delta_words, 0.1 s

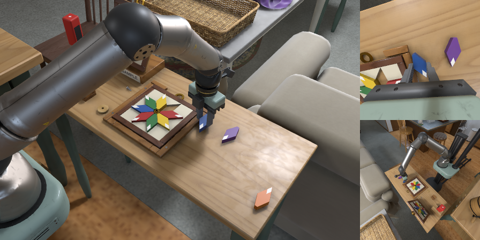R 80 776 751, 0 100 0, 67 0 -74, 33. Base. Camera 809, 0 72 69, 100 0 0

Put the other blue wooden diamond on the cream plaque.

R left 6 up 23 away 4 ccw 8 close 10
